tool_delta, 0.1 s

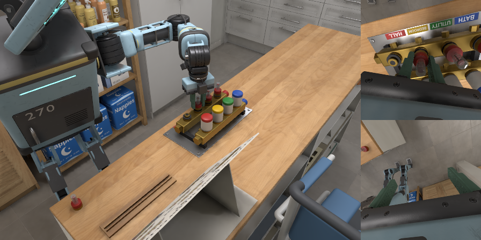R -647 419 370, 0 100 0, -80 0 -59, 110. L 48 669 872, 0 100 0, 93 0 38, 29. Base. Camera 763, -2 65 76, 100 3 0

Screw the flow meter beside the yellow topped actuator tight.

L500500500500500500511 B500500500
